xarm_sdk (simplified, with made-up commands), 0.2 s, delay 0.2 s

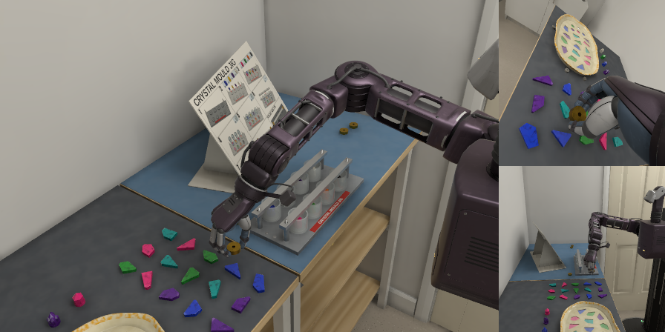R 481 124 105, 0 0 -100, 51 86 0, 21, tips 13 22 105, 20 56 105, 6 56 105, -9 36 47, -18 35 43. Base. Camera 77 659 759, 45 -69 -57, -86 -52 -6
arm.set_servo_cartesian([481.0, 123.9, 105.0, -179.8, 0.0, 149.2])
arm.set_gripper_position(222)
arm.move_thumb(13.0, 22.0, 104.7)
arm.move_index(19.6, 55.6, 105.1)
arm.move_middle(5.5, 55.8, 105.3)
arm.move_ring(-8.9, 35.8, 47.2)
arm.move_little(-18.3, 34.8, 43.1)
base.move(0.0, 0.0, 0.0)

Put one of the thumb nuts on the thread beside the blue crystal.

arm.set_servo_cartesian([479.7, 122.3, 105.8, -179.8, 0.0, 149.2])
arm.set_gripper_position(60)
arm.move_thumb(13.3, 31.8, 102.6)
arm.move_index(19.0, 52.3, 104.2)
arm.move_middle(5.4, 50.4, 103.5)
arm.move_ring(-8.6, 35.5, 47.2)
arm.move_little(-17.9, 34.7, 43.4)
base.move(22.2, -56.9, -9.9)
